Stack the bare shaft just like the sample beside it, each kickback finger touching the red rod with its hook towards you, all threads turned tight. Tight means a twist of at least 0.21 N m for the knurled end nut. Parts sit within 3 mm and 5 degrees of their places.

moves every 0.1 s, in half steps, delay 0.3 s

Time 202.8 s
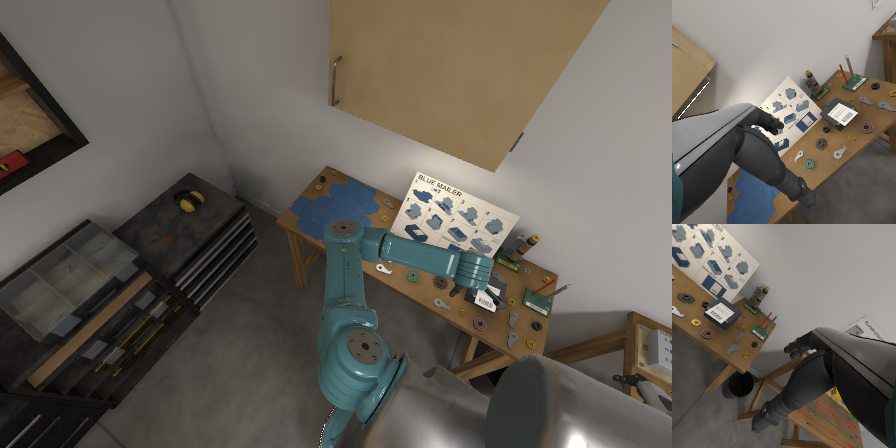C555 R671693262500600500558500581096t515488623i521606624m504606625e652687184 L594684335500600500442500418096t515512623i521394624m504394625e512652340

hold
Rm500498500
Ri498500500m500481499
Ri496500500m500456485
Ri495500500m501445462
Rm502459456
Ri498500500m502482469
Rm501496487
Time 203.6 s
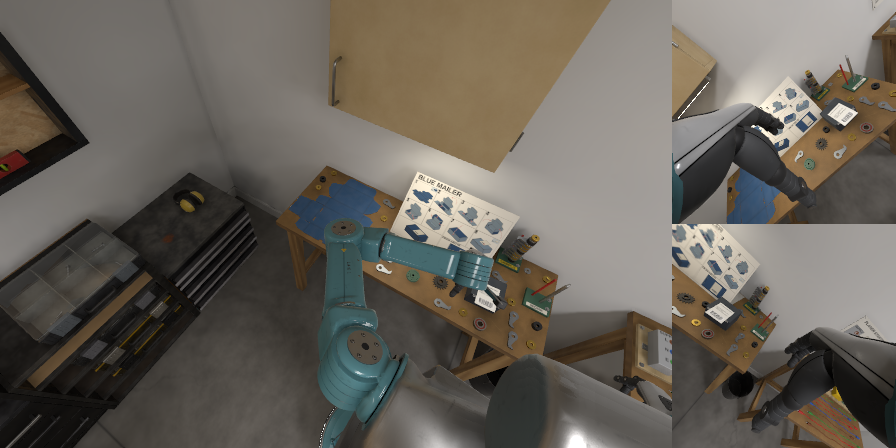C555 R671693262500600500558500581086t515488623i518605624m504572617e652687184 L594684335500600500442500418096t515512623i521394624m504394625e512652340

Rm500499494
Ri499499500m500500495
Rt500506501i499494501 L484502504
Rt500511501i500489501 L457504514498496501500
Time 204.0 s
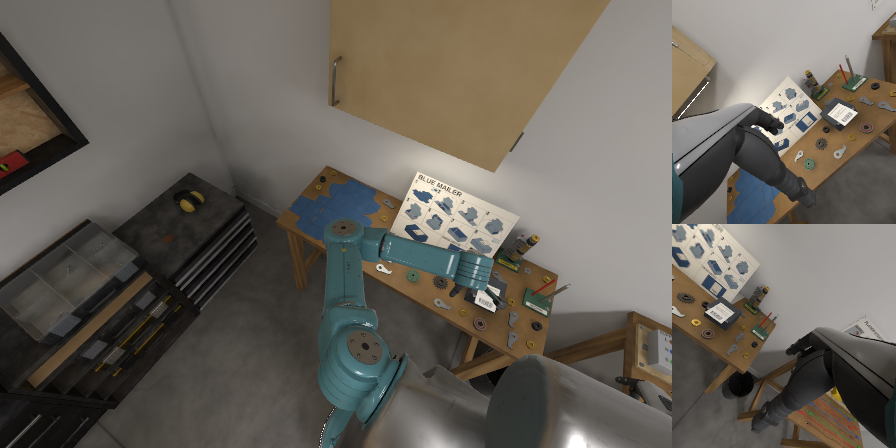C555 R671693262500600500558500581072t515488623i516605624m506544578e652687184 L594684335500600500442500418096t515512623i521394624m504394625e512652340

Rt500512501i500486498 L430504522496494502500
Rt500511499i500487493 L410504527496492502500
Rt500511493i500487485 L400506529495492503500
Rt500512485i501488485 L398506529496492505500
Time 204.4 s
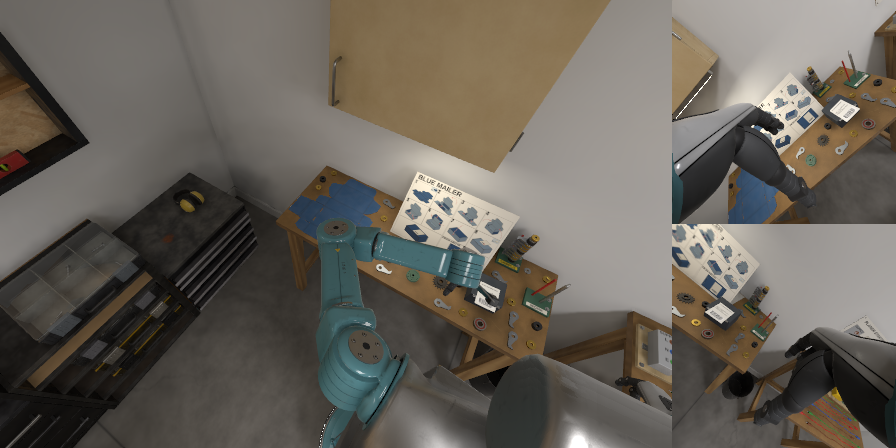C555 R671693262500600500558500581059t515496624i515596625m506544574e652687184 L588685337500600499444499417096t515512623i521394624m504394625e508652340

Rt500511484i500497492 L398504529496492505500
Rt500505491i501497497 L398504529495492503500
Rt500505495 L398506529495492503500
Rt500503500i501496499 L398506529495492503500
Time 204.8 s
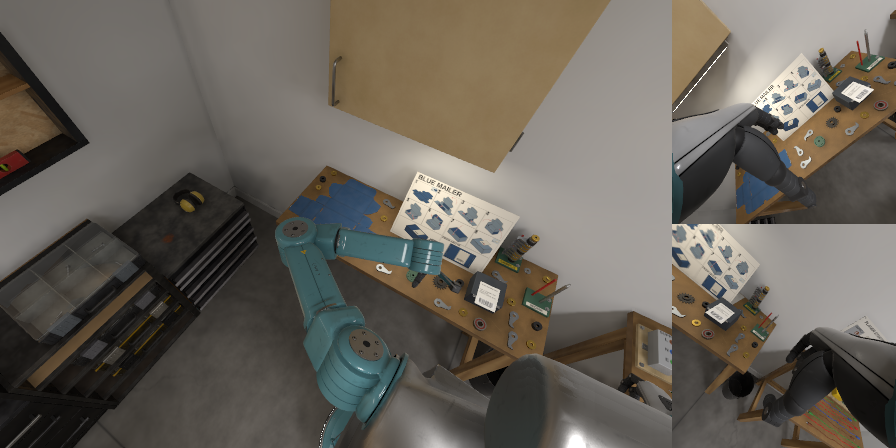C555 R670693262500600500558500582034t516512614i516578609m506544574e652687184 L566686343498600496448495415096t515512623i521394624m504394625e485647337

Rt500501498i500499499 L399504531495492503500
Rt501501499 L399504531495492503500
L398506529495492503500
L398506529495492503500
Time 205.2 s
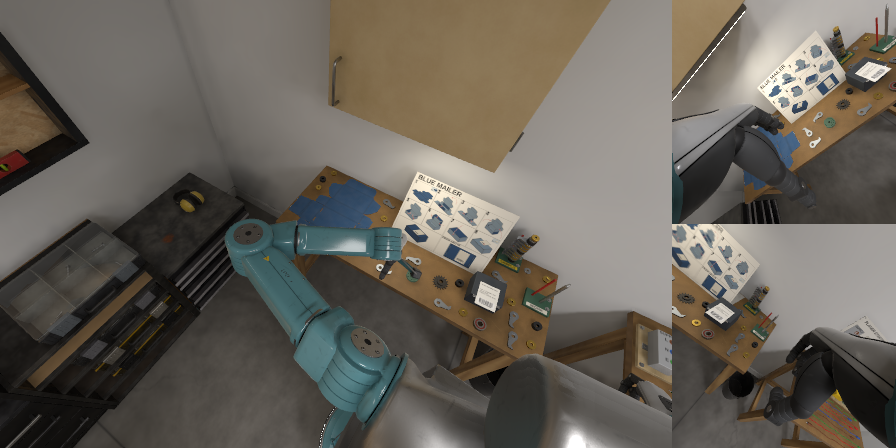C555 R670693262500600500558500582027t516518608i517575608m506544574e652687184 L544687349496600492454491412096t515512623i521394624m504394625e463635326

L399506531496492502500e465446439
L399508531496492502500e473456444
L398510529496492502500e482462453
L400510529495492503500
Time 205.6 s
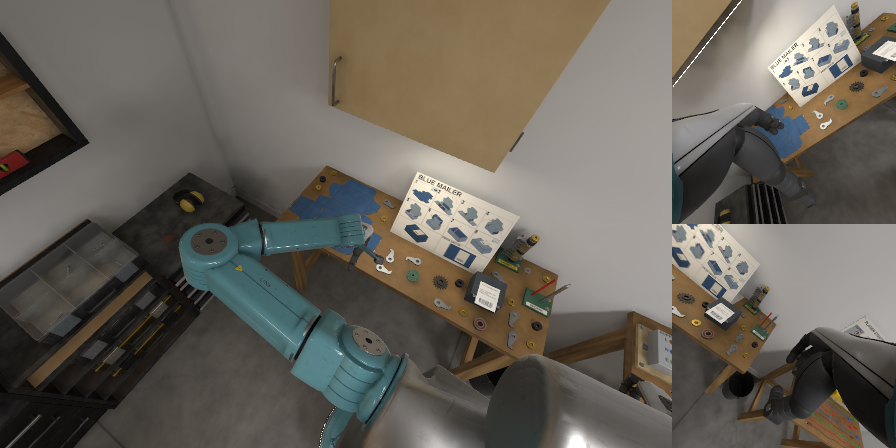C555 R670693262500600500558500581027t517518607i516576607m506544574e652687184 L522688356495599488459487410096t515512623i521394624m504394625e450619312

L412510526495494503500
L430510522496496502500
L457506514
L482502505501498502500
